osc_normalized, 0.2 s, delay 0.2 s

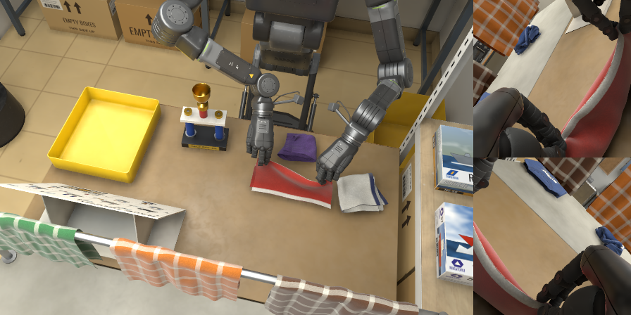R 503 13 110, 23 1 -97, 96 17 23, 0, tips 15 37 125, 24 50 126, 6 51 126, -10 43 56, -22 42 51. L 523 195 108, 23 -1 -97, -77 62 -19, 0, tips 14 -39 125, 21 -45 123, 6 -52 126, -10 -43 56, -22 -42 51. Base. Camera 1178 70 1173, -53 -11 -84, -22 98 1

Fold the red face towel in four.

[-0.077, -0.003, -0.079, -0.001, -0.027, 0.000, 0.99, 0.000, 0.000, 0.000, 0.000, 0.000, 0.000, 0.000, 0.000, 0.000, 0.000, 0.000, 0.000, 0.000, 0.000, 0.000, -0.085, 0.000, -0.082, -0.004, -0.008, 0.000, 1.00, 0.000, 0.000, 0.000, 0.000, 0.000, 0.000, 0.000, 0.000, 0.000, 0.000, 0.000, 0.000, 0.000, 0.000, 0.000, 0.000, 0.000, 0.000]
